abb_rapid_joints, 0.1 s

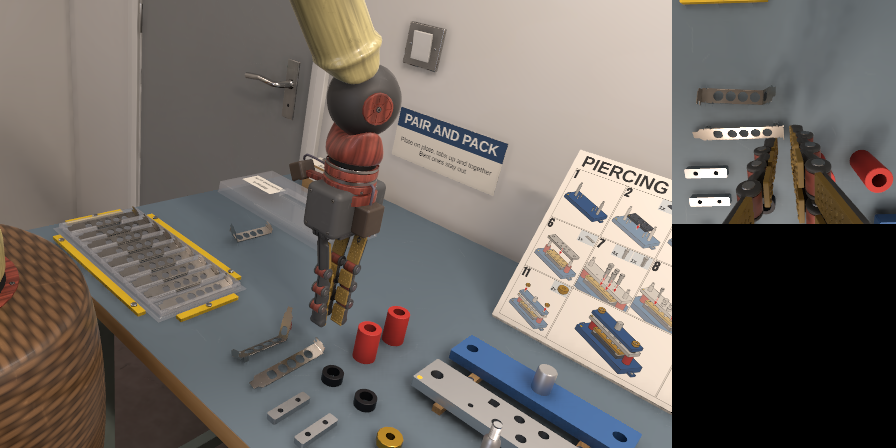R joints 27 1 42 105 0 32 62, 427 -199 69, 0 0 -100, 100 3 0, 13. Torso joints 240. Base. Camera -69 -593 485, 70 57 -42, 68 -72 16
MoveAbsJ [26.7,1.3,42.2,104.8,-0.1,31.5,61.9], vmax, fine, tool0;
g_MoveTo 13.0;
Set_torso [239.6];
Set_base [0.0,0.0,0.0];

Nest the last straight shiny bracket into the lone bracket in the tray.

MoveAbsJ [26.7,3.2,43.7,104.2,-0.1,28.8,61.9], vmax, fine, tool0;
Set_base [0.0,0.1,0.0];
